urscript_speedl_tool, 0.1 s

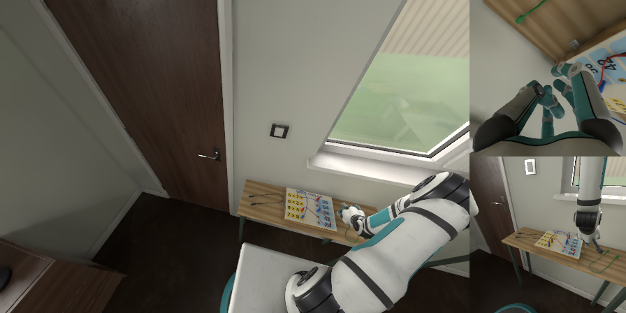R 650 890 380, 32 71 63, -85 -9 52, 27, tips 0 28 100, 23 -8 146, 11 15 147, -11 14 146, -24 -7 146. Base. Camera 1017, 0 74 67, 100 0 0

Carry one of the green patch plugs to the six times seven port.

speedl(in_tool([-0.031, -0.112, 0.064, 0.16, 0.10, -1.34]), a=5)
rq_move(212)
set_thumb([0.000, 0.000, 0.000])
set_index([0.000, 0.000, 0.000])
set_middle([0.000, 0.000, 0.000])
set_ring([0.000, 0.000, 0.000])
set_little([0.000, 0.000, 0.000])
set_base([0.000, 0.000, 0.00])
